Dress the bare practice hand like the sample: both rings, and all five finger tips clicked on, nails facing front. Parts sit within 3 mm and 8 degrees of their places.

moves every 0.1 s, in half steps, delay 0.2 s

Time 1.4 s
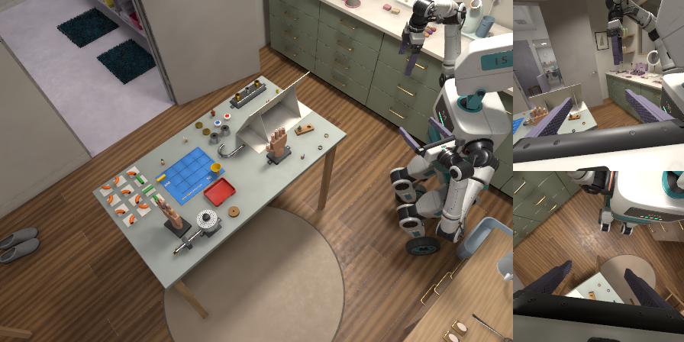C556 R641772572500600500496500400128e694741612 L637782494466511594594502534128e667845405

hold
R500496500 L500494500
R500482500e500482500 L500482500e500482500
R500466500e500464500 L500466500e500466500
R500452500e499456498 L500454500e499454498
R500450500e500456494 L500450500e497448497
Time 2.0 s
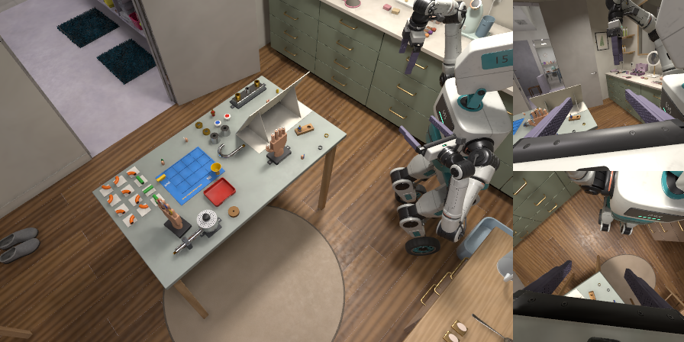C556 R641769572500600500496500400128e694739612 L637779494466511594594502534128e667843405

R500454500e499458496 L500454500e497452499
R500458500e500458500 L500458500e500458500
R500460500e499460503 L500460500e501462502
R500466500e499460504 L500466500e503466503
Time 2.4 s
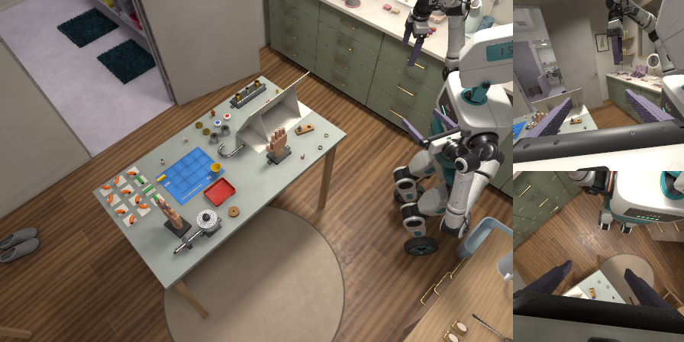C556 R641759572500600500496500400128e694730611 L637768494466511594594502534128e666832405

R500478500e503468508 L500478500e504480505
hold
hold
hold
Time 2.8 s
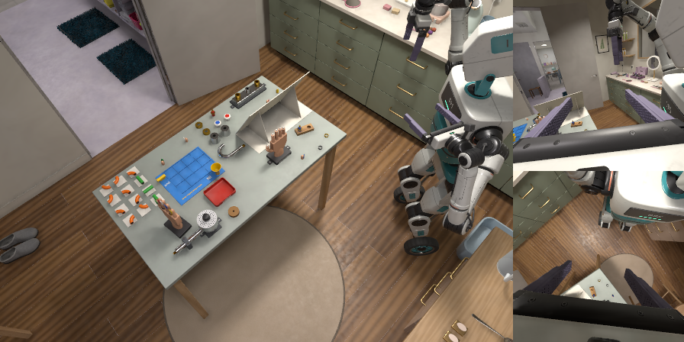C556 R641752572500600500496500400128e694721612 L637762494466511594594502534128e667825405

hold
R500500500
R496502506499504504500
R484508514497512516500e514510531
R475510524496520529496e519518553
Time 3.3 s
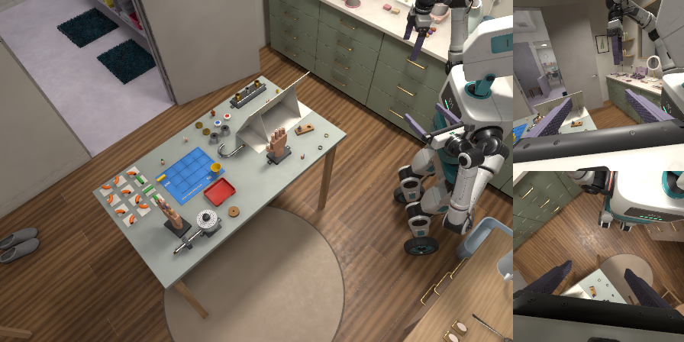C556 R641752572500600500496500400128e694721612 L637762494466511594594502534128e667825405

R469512531496524536500e521528563
R463512533495526538493e518536568
R460514536494530541500e515542571
R457514539491534546497e515548571
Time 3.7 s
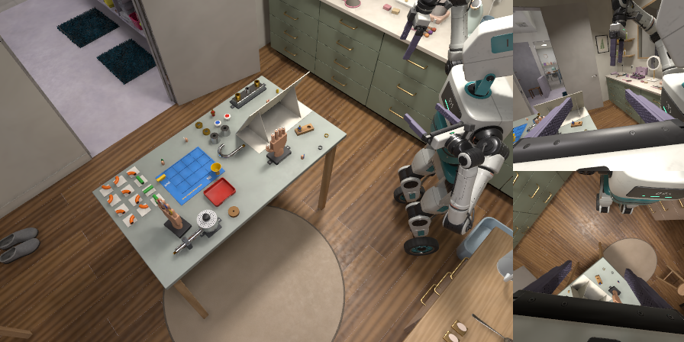C556 R636755577481598499483496402124e697725622 L637762494466511594594502534128e667825405

R455514540488536549500e515556569
R455512540484538550497e509562565
R455512540483540551500e499568562
R453512541481540552496e488570555
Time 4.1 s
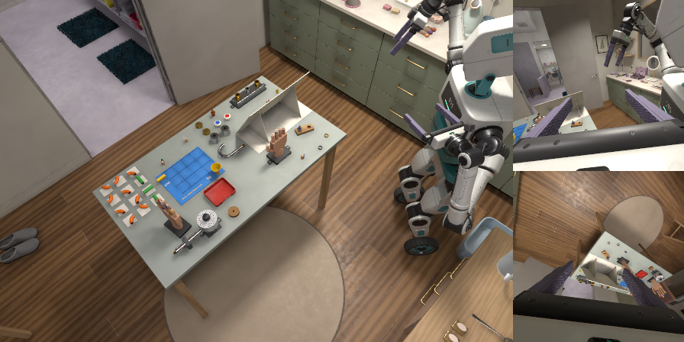C556 R627758585450586501463480409118e701735637 L637762494466511594594502534128e667825405

R452512539478542555500e479570546
R456510537475542554496e471566536
R460510536472542553500e473554525
R464508530470540552496
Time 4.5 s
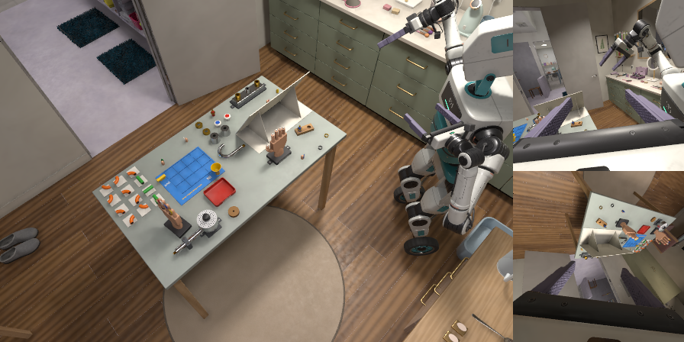C556 R617761594422561510452450428111e699750649 L637762494466511594594502534128e667825405

R468506522469536550500
R470508517468534548496
R475510513467532544500
R477510508466530542496
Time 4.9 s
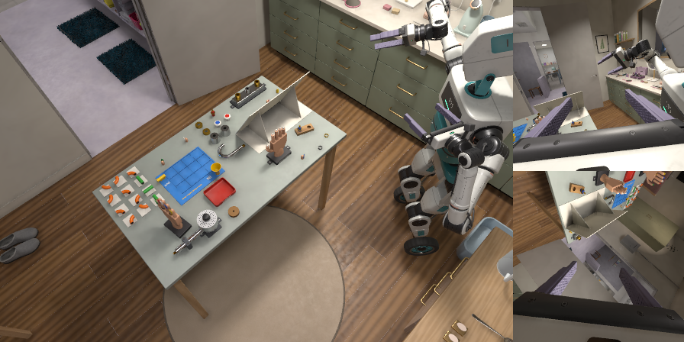C556 R609763600409532525460420456103e694758653 L637762494466511594594502534128e667825405

R482512502462530542500
R485516493457530539496e437454444
R488520485452528537500e445438424
R493522475444528533496e449432414
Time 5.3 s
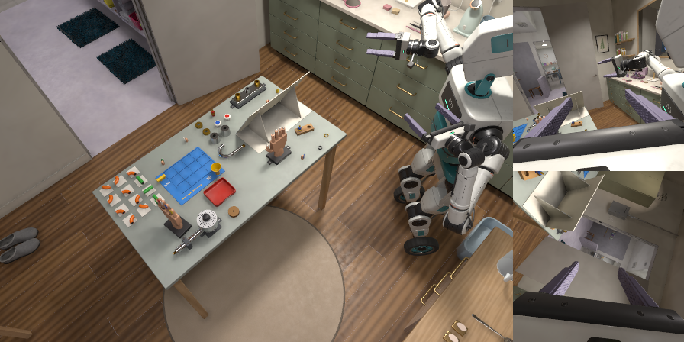C556 R604765602410511541482403487095e682756647 L637762494466511593594502534128e667825405

R498532465436528528500e458436409
R504542458430524519496e478442416
R512548451426518506500e506448440
R517552449425512493497e519466472
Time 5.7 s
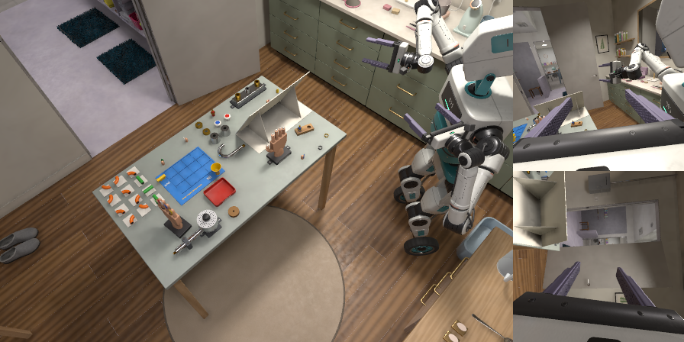C556 R602771597418510556508404528087e671742629 L637762494466511593594502534128e667825405

R519554448428508484500e514496508
R521554452432502478497e504522535
R521552458438498471500e503534550
R523550464444496469497e507540553
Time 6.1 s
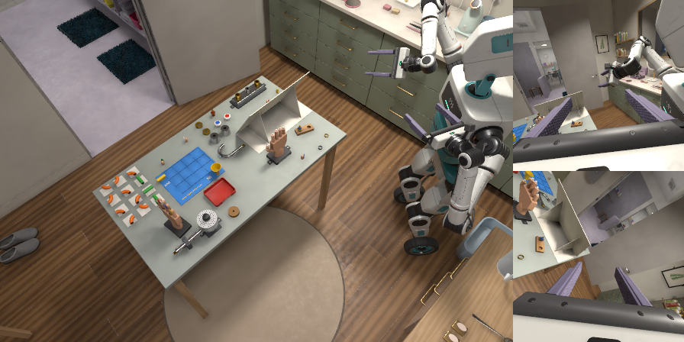C556 R606782586425541552512432572080e673735622 L637762494466511594594502534128e667825405

R522544466450494467500
R521540471455492470500 L500500500
R521536475461492470500
R518532480466490470496
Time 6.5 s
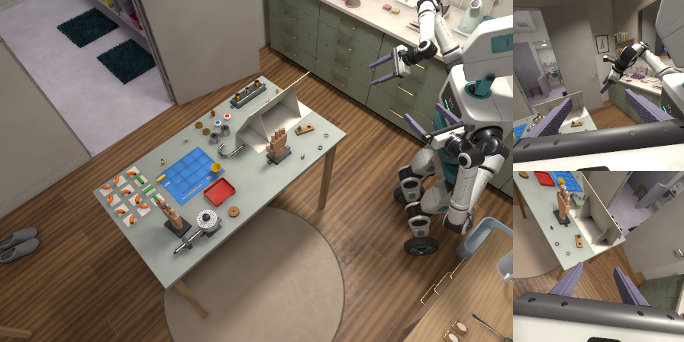C556 R611792577437574525499467594074e674743633 L637762494466511594594502534128e667825405

R517526481470490475500
R512518487479494482500
R506508493490498491500
R502502499497500497500
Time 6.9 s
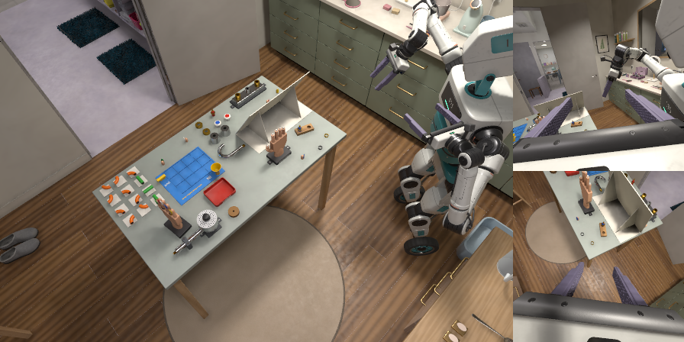C556 R615799573454589499488495599070e675753641 L637762494466511594594502534128e667825405

hold
hold
hold
hold
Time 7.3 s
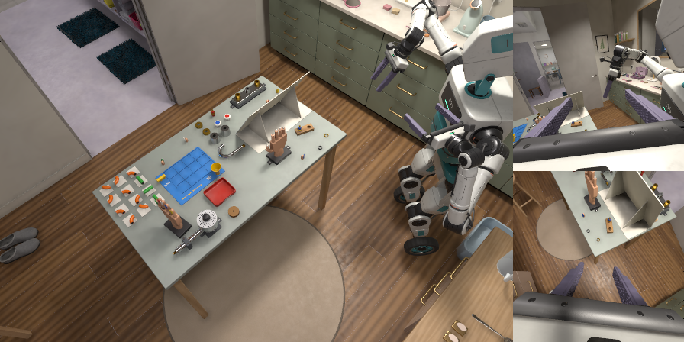C556 R616800572458591494487500599070e675755643 L637762494466511594594502534128e667825405

B506500493
B518500481
B532499466
B544498454
L495502504 B554497444
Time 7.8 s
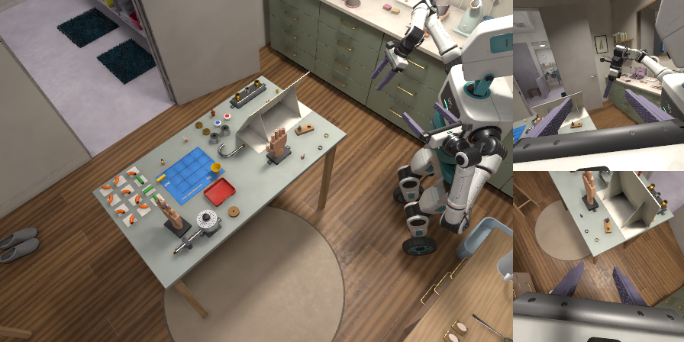C556 R615800575457590496490500599070e675754644 L634762496469511594595502531128e661825407

R499502503 B560497437
B562497434
L499500503 B560496435
B556496440
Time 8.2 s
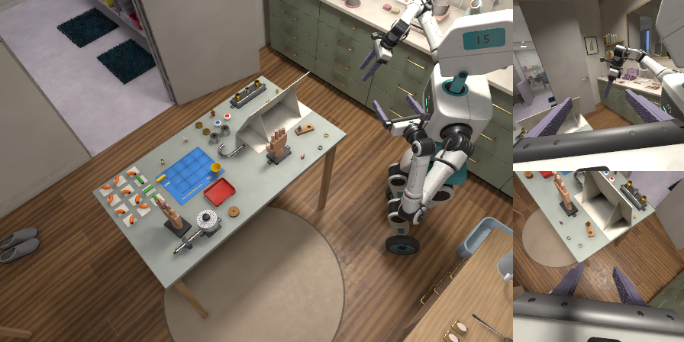C556 R602800594457590502506500600070e673755652 L608762513484511598599502516128e621825421

B549497448
B539499459
B526499472
B512500486
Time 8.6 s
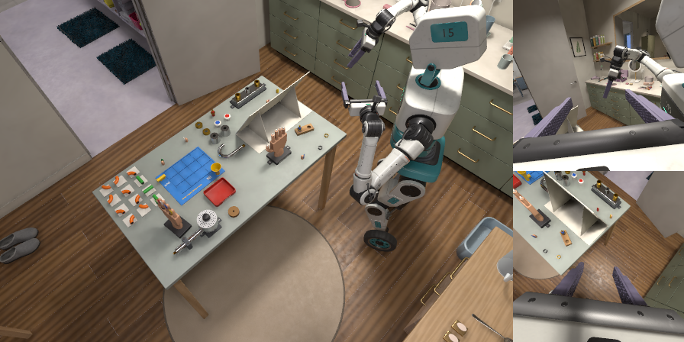C556 R592801618459591510524500597070e673755662 L583762538503511599600502497128e579825444

R503498497 L504498494 B502500501
B499500515
B499500528
R497500499 B500500540
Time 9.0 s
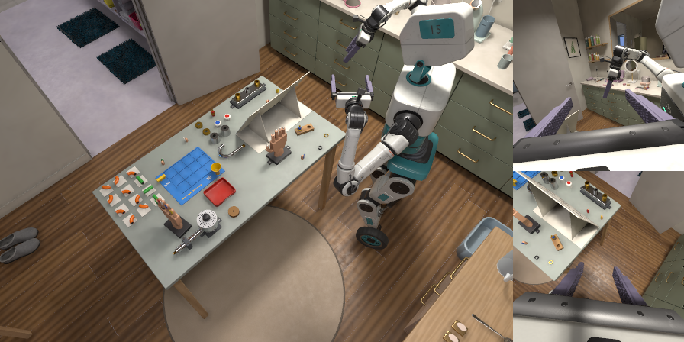C556 R589800625459591512529500596070e673755665 L577762546508511599600502492128e568825452

B501500551
L501500497 B501500561
R497500499 B500500568
B500500573
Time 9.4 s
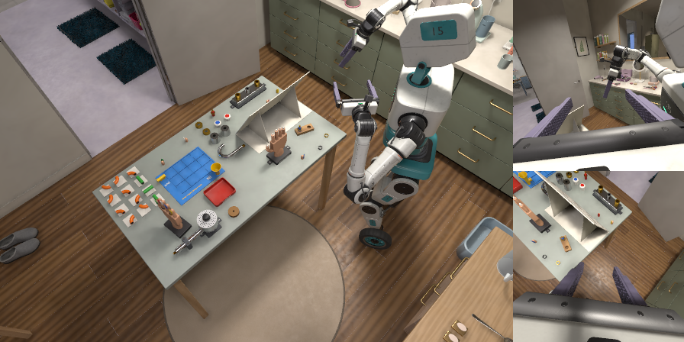C556 R580800616458591507518500598070e658754665 L577762535496511599600502504128e579825441

B500500575
B500500575
B500500573
B500500569
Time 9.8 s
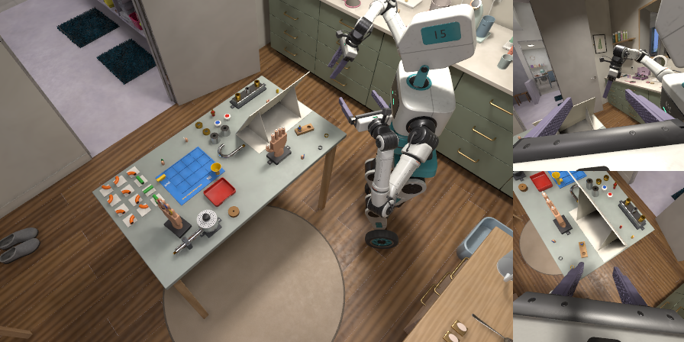C556 R565800595458591498496500600070e631754660 L580762515475511596597502525128e602825425

B500500562
B500500553
R501500502 B500500542
B500500530
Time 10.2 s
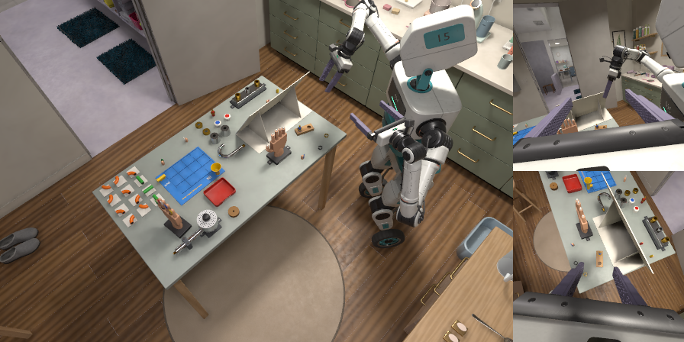C556 R556800573459591490475500597070e606754650 L586762498455511589589502545128e627825414

R501500502 B500500518
R501500502 L499500503
R501500502
hold
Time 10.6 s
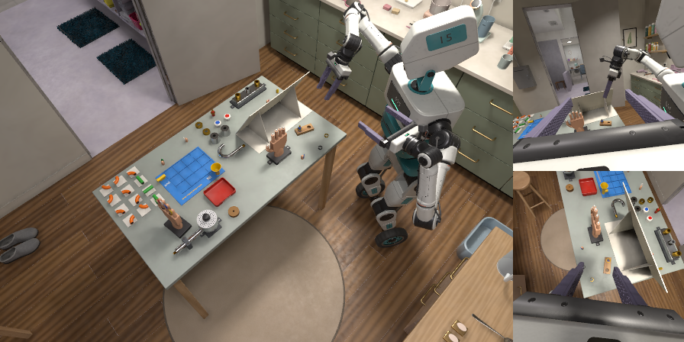C556 R553800562460591486466500594070e595754644 L591762490447511584584502554128e640825411

hold
hold
R504510501500498500492
R509526501501496497481
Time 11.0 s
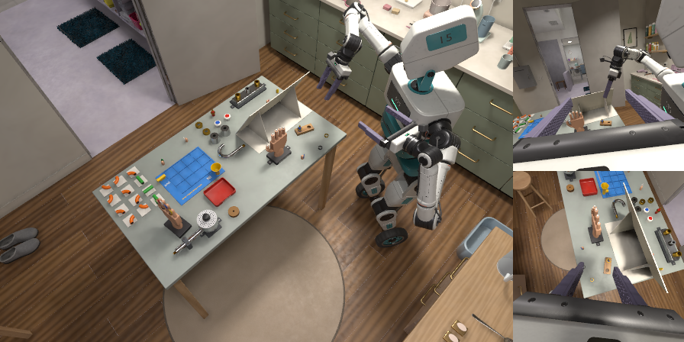C556 R553800562460591485466500594070e595754644 L590762490447511584585502553128e640825411

R515554501502494495500
R521578499502492495472
R525598497502492495500
R525610499502490495500e489534510
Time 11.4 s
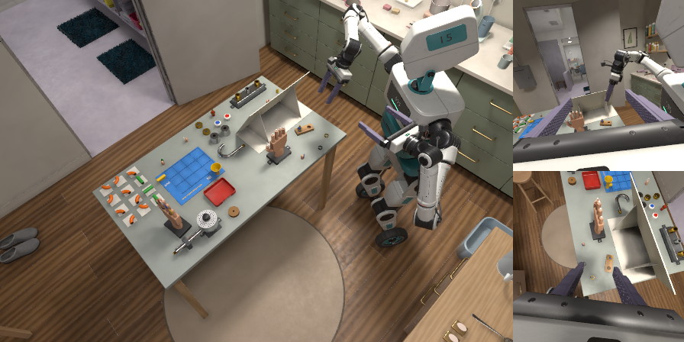C556 R555809562463592485463500593064e595757645 L591762490447511584584502553128e640825411

R522616501502492495500e486538509
R519618499501494496500e482542504
R516618498501494496500e478544499
R513614500501494497500e476544494
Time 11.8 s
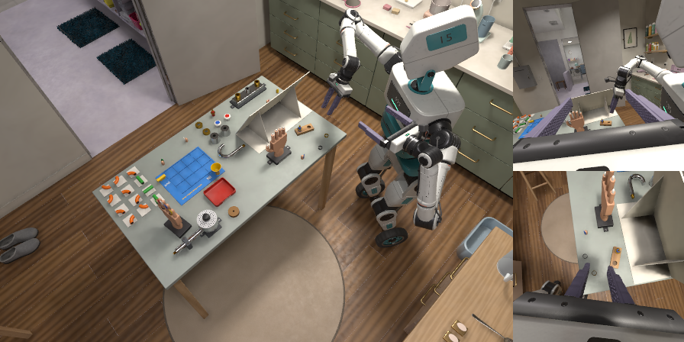C556 R560833562467593485457500590042e592765647 L591762490447511584584502553128e640825411

R509604501e478542491
R506592500499498498500e480542492
R504570499e484532491
R503550501
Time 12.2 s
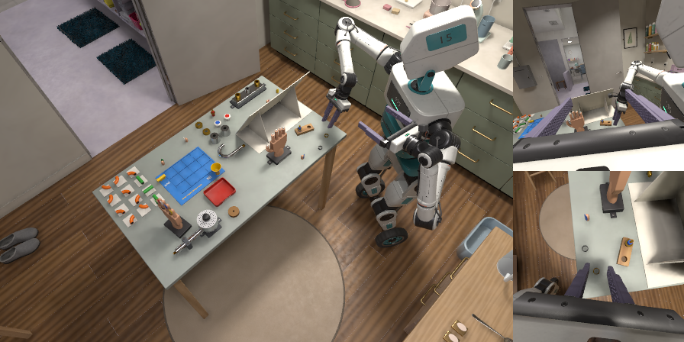C556 R563857562469594484454500589042e587774646 L591762490447511584584502553128e640825411

R501530502
R500516500
hold
hold
